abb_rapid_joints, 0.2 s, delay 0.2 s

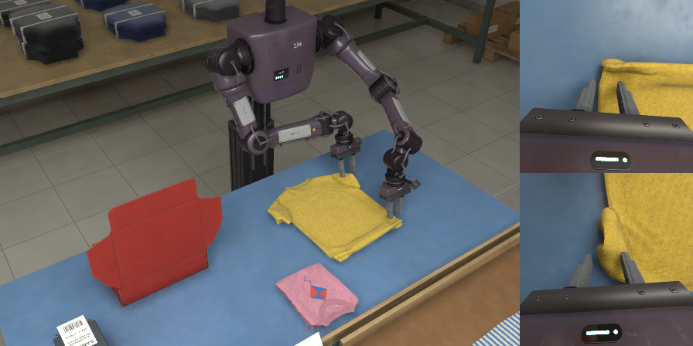R joints 20 -6 -83 83 14 -91 68, 311 171 40, 31 -4 -95, 0 -100 4, 44. L joints 47 25 -56 63 -65 -40 103, 583 153 29, 21 -6 -98, 0 -100 6, 32. Torso joints 820. Base. Camera 1588 -1091 1350, -67 45 -60, 56 83 -1
T_ROB_R: MoveAbsJ [19.9,-6.0,-82.7,83.0,14.3,-91.3,67.9], vmax, fine, tool0;
T_ROB_R: g_MoveTo 43.8;
T_ROB_L: MoveAbsJ [47.3,25.0,-56.4,63.4,-64.6,-39.5,103.4], vmax, fine, tool0;
T_ROB_L: g_MoveTo 32.4;
Set_torso [820.2];
Set_base [0.0,0.0,0.0];

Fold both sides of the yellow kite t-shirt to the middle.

T_ROB_R: MoveAbsJ [19.0,-6.1,-82.8,79.9,14.3,-88.1,68.1], vmax, fine, tool0;
T_ROB_L: MoveAbsJ [46.6,24.4,-57.3,61.4,-61.6,-38.8,101.1], vmax, fine, tool0;
Set_base [0.0,-0.1,0.0];
